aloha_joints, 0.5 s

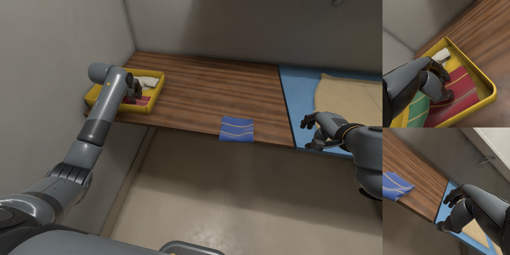R joints 93 106 -125 138 7 -39 100, 514 -279 118, 25 0 -97, 97 0 25, 50, tips 17 13 124, 27 80 125, 6 80 125, -13 40 67. L joints 25 29 1 85 27 -72 5, 667 382 27, 1 -2 -100, -100 -1 -1, 26, tips 17 -25 124, 25 -68 124, 6 -68 124, -13 -40 66. Torso joints 598. Base. Head 11 50. Camera 125 15 547, 62 13 -77, 20 -98 0
[0.439, 0.500, 0.020, 1.477, 0.472, -1.258, 0.084, 0.27, 0.017, -0.025, 0.124, 0.025, -0.068, 0.124, 0.006, -0.068, 0.124, -0.013, -0.040, 0.066, 1.624, 1.843, -2.190, 2.415, 0.129, -0.680, 1.740, 0.53, 0.017, 0.013, 0.124, 0.027, 0.080, 0.125, 0.006, 0.080, 0.125, -0.013, 0.040, 0.067, 0.598, 0.000, 0.000, 0.000, 0.199, 0.881]

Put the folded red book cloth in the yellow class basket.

[0.436, 0.496, 0.017, 1.468, 0.470, -1.246, 0.082, 0.27, 0.017, -0.025, 0.124, 0.026, -0.068, 0.124, 0.006, -0.068, 0.124, -0.013, -0.041, 0.066, 1.624, 1.843, -2.190, 2.415, 0.129, -0.680, 1.740, 0.52, 0.017, 0.013, 0.124, 0.026, 0.079, 0.124, 0.006, 0.080, 0.125, -0.013, 0.040, 0.067, 0.598, 0.000, 0.000, 0.000, 0.200, 0.881]
